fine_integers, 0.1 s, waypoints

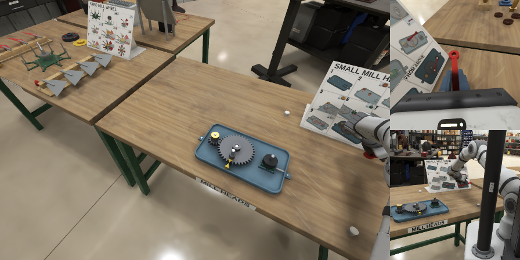R 766 272 90, 67 -46 -58, -57 -82 0, 15. Base. Head 65 49. Camera -43 221 669, 28 60 -75, 91 -42 0
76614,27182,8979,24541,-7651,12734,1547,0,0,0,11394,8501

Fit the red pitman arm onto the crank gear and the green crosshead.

75914,30456,13341,26080,-4929,13553,685,48,13,-13,11298,8483
